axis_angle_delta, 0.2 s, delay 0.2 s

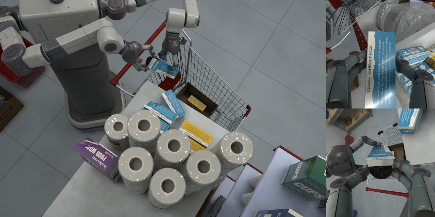R 382 363 1417, 7 68 -73, 54 -64 -54, 34, tips 0 -26 145, 12 26 146, -12 25 146. L 385 447 1337, 51 -17 -85, 83 36 43, 45, tips 0 31 145, 12 -31 146, -12 -30 147. Camera 1011 217 2592, -32 13 -94, 20 98 6

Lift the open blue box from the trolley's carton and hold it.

right position: 0.1 1.6 -1.6; rotation: 0.97 -0.18 -0.14 0.2; gripper: 1.9; thumb: 0.0 2.9 -1.3; index: 0.0 -2.5 -0.9; middle: 0.0 -2.4 -0.9
left gripper: 3.0; thumb: 0.0 -1.0 -0.2; index: 0.0 0.8 -0.1; middle: 0.0 0.8 -0.1
